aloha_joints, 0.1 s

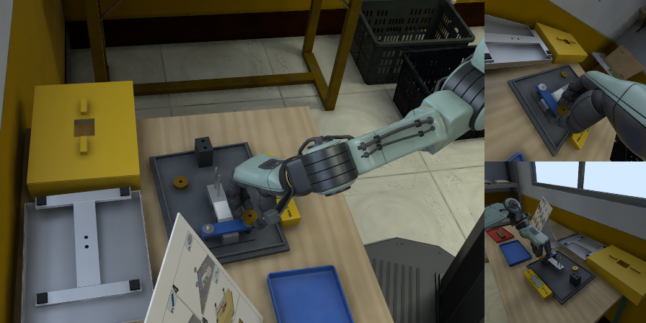R joints -46 8 89 -37 -93 81, 492 257 75, 0 0 -100, 79 -62 -1, 24, tips 20 35 149, 32 79 151, 8 77 150, -13 52 68. Torso joints 779. Base. Camera 444 924 951, 8 -67 -74, -98 -20 8
[-0.805, 0.147, 1.560, -0.638, -1.620, 1.407, 0.20, 0.020, 0.035, 0.149, 0.032, 0.079, 0.151, 0.008, 0.077, 0.150, -0.013, 0.052, 0.068, 0.779, 0.000, 0.000, 0.000]

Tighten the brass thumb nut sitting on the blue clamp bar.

[-0.763, 0.055, 1.671, -0.569, -1.421, 1.090, 0.27, 0.020, 0.031, 0.148, 0.031, 0.083, 0.150, 0.008, 0.082, 0.150, -0.013, 0.051, 0.070, 0.779, 0.000, 0.000, 0.000]
